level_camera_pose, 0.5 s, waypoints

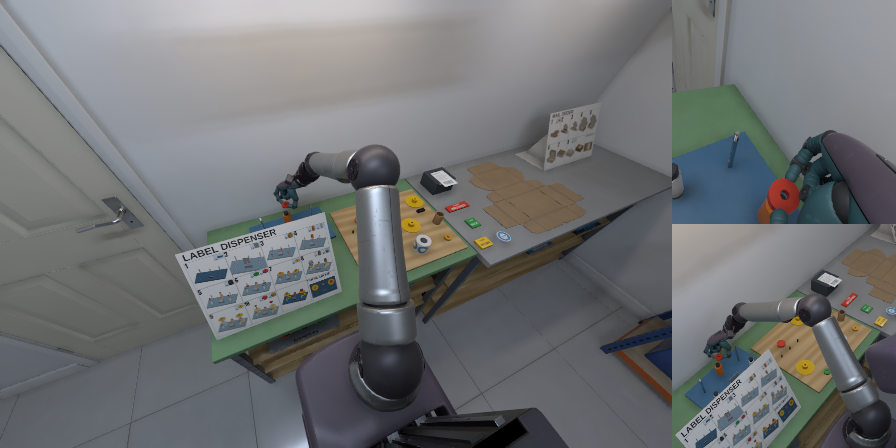R -197 619 646, -15 96 -24, -84 1 55, 16, tips 17 25 106, 17 68 108, 7 44 68, -9 41 60, -21 40 54. Base. Camera 763, 0 75 67, 100 0 0
R451655411485596476416501555016t500500500i500500500m500500500r500500500l500500500 B500500500

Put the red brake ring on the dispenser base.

R424659403488596475410500543012t500502499i501496499r500499500 B501500500
